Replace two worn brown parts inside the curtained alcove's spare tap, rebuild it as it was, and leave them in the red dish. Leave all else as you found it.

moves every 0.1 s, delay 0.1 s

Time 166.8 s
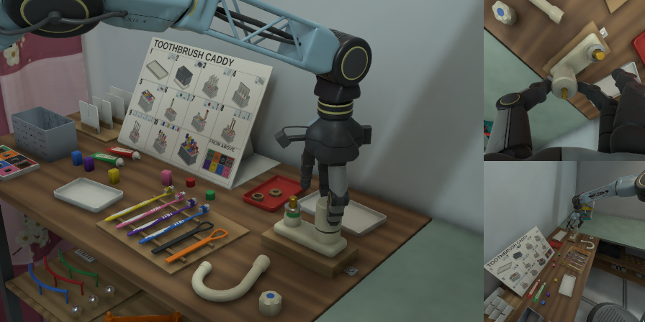C525 R541637496501600501494499600043t500466676i530594676m500532678r470594676e443528445

R499499500499497500500m500499500
R499500500500497500500t500500499m500499499
R499500500500495500500t500499500i500502499m500500499r500502499
R499500500499485500500t500495500i500506498m500504499r500506497
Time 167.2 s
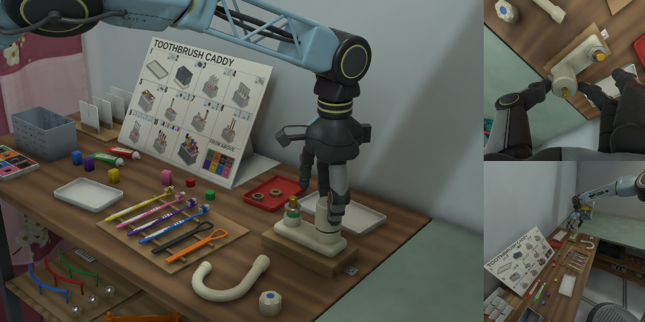C525 R540637496501600501490499599047t500464676i530594676m500534678r470594676e443528444

R500500500499473500500t500494500i500517491m500505500r500516492e502509491
R500500500499463500500t500495500i500520489r500517491e503515485
R500500499499458500500t500498500i500519488m500502500r500516490
R500500500499455500500i500513490r500513490
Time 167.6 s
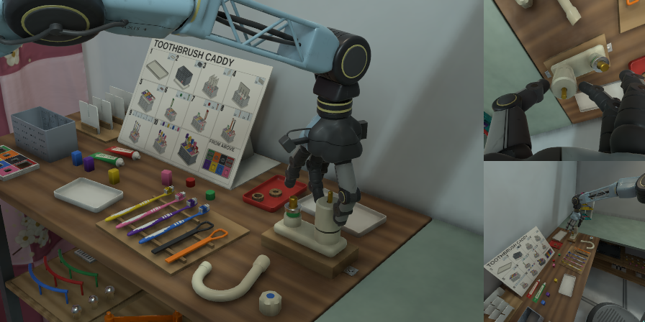C525 R540637496501600500451500587056t500459676i530613667m500539678r470611668e444532440

R500500501500455500500i500508493r500511491
R500500500500455500500i500505495r500508493
R500500499499455500500
R500499501499455499500i500502499
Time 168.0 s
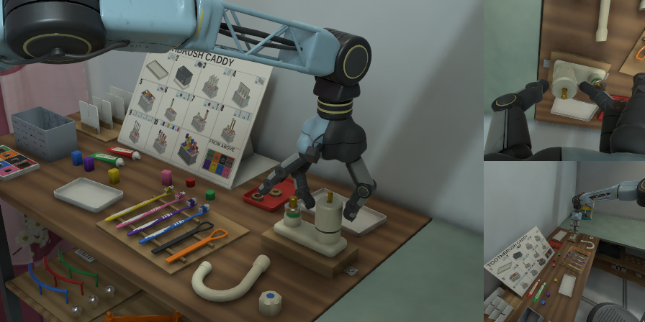C525 R540637496501600501408501539057t500459676i530623658m500539678r470623658e444537437

R500500500499456499500
R500501499499456500500
R500500500499456500500
R500500501499455500500
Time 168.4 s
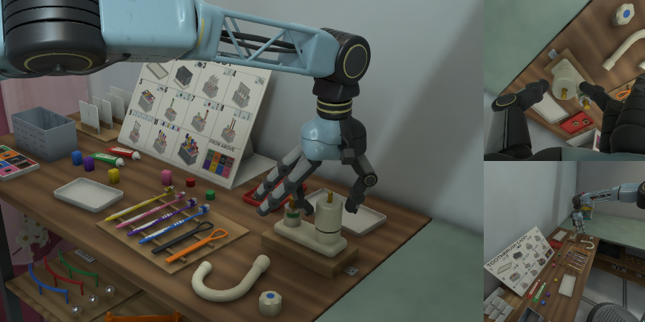C525 R540637496501600500403502477057t500459676i530625657m500539678r470624657e445540434

R499500500499455500500
R500500500499456500500
R500500500499457500500
R500500500500457500500
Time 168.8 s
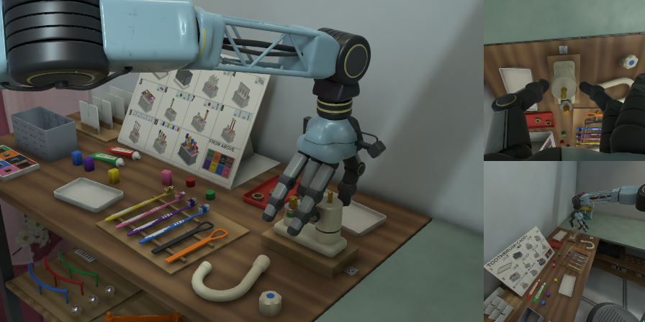C525 R540637496502600500436501423057t500459676i530624657m500539678r470624657e445544432

R500500500500457500500
R500500500499457500500
R500500501499457499500
R499500501499457499500
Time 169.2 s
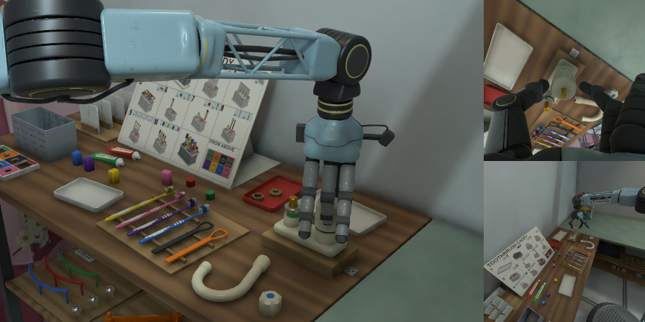C525 R540637496501600500493500400057t500459676i530624657m500539678r470624657e446547430

R499500500499457500500
R500499500499457500500
R501499500500457500500
R500500499499457500500
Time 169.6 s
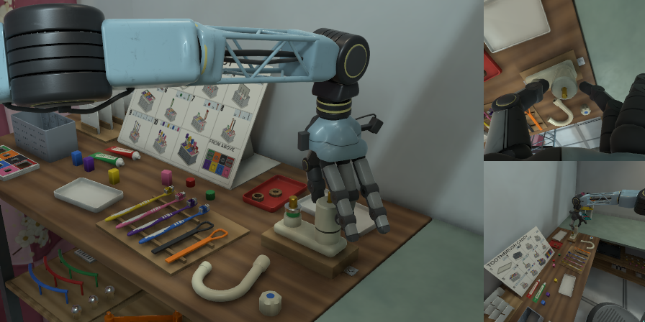C525 R540637496502600501552499415057t500459676i530624657m500539678r470624657e446550429

R500501499499457500500
R499500501499457500500
R500499500499458500500
R500499500499458500500e501514496
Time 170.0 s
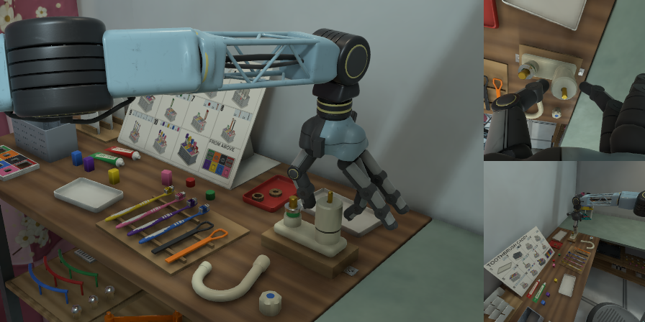C525 R540637496502600501592499461057t500459676i530624657m500539678r470624657e446552428

R500501500499457500500e502527493
R500501500499460500500e502527494
R500500500499466500500
R500499500500479500500
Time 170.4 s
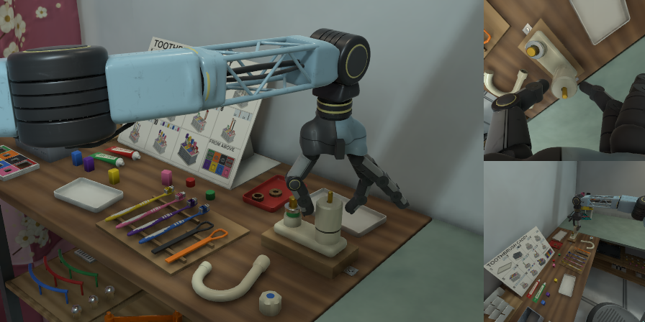C525 R540637496502600501598498518057t500459676i530624657m500539678r470624657e447561426

R500500500500491500500
hold
hold
R499500500500502500500t500501500m500499500
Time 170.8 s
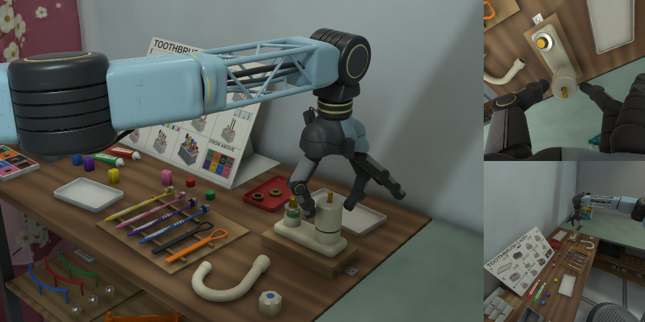C525 R541637496502600501595498532057t500459676i530624657m500539678r470624657e447561426

Rt500505500m500495500
R500500500500502500500
R500499501500503500500t500505500m500495500
Rt500505500m500495500
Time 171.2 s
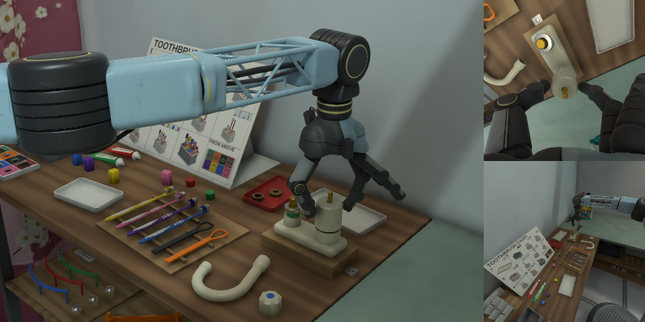C525 R540637496502600501596498529049t500462676i530624657m500535678r470624657e447561426

R500500500500504500500t500505500m500495500
R500500500500515500500t500501500m500499500
R500500500501527500500t500512497i500498501m500481495r500497503
R500500500501536500500t500524492i500495504m500464486r500494505e498481503
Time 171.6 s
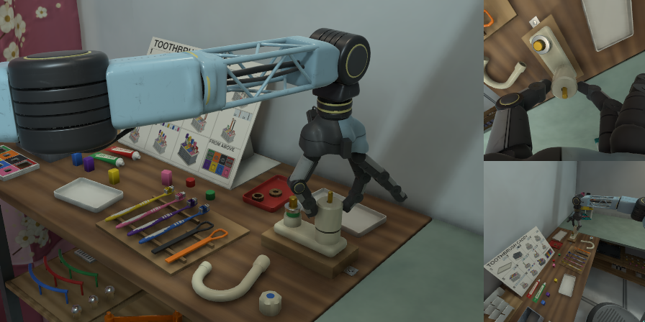C525 R540637496502600501599498514045t500464676i530624658m500533678r470624657e447560426

R500500500501541500500t500533487i500492507m500452477r500493506e498474506
R500500500501543500500i500493505r500492506
R500499500501543500500t500534487i500494504m500452477r500492506
R500499500501543500500i500495504r500492506
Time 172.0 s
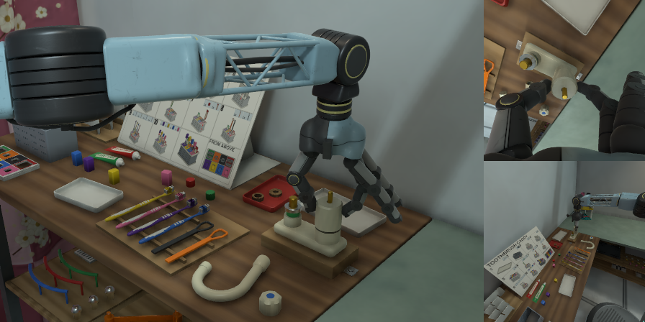C525 R540637496502600501591499457041t500466675i530613667m500531677r470616664e446553428

R500499500501543500500i500492505r500492505
R500499500501543500500r500492505
R500499500501543501500r500492505
R500499500501544501500i500495502r500492505
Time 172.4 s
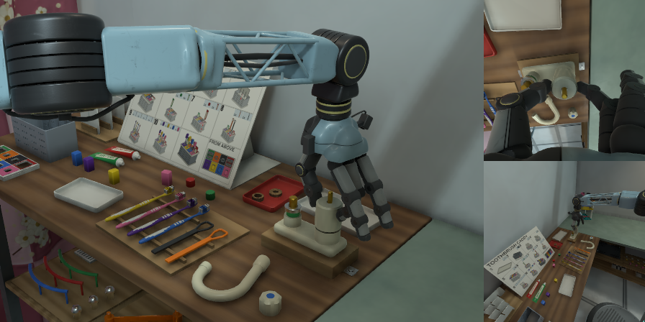C525 R540637496502600500549499413041t500466675i530605672m500531677r470606670e446550429

R500499500501544500500i500495502r500492504
R500499500501543500500i500495502
R500499500502543500500i500494503r500496502
R501499500502543500500r500497501
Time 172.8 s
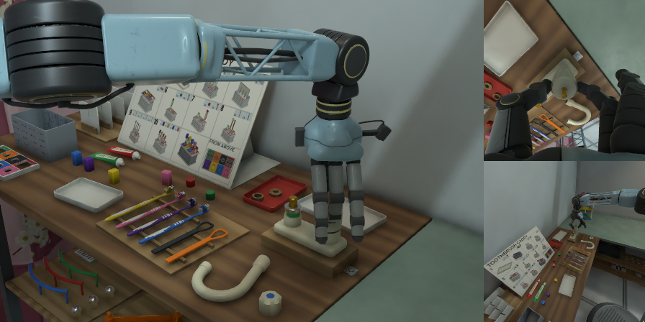C525 R540637496502600500489500401041t500466675i530599674m500531677r470597675e446546431

R500499500501543500500
R500499500501543500500
R501499500502543499500
R500499499502544499500
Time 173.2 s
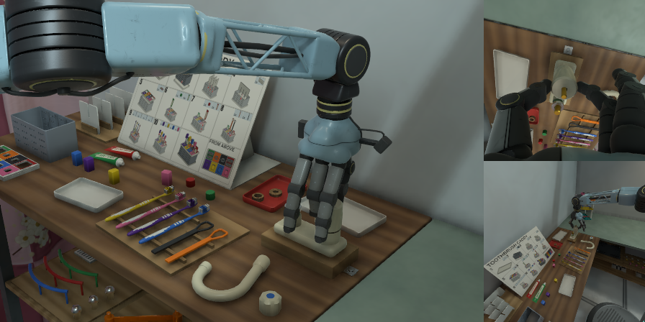C525 R540637496501600500433500425041t500466675i530595676m500531677r470595676e445543433

R500499499502545499500
R501499500502545500500
R500499500501545499500
R500499500501545499500
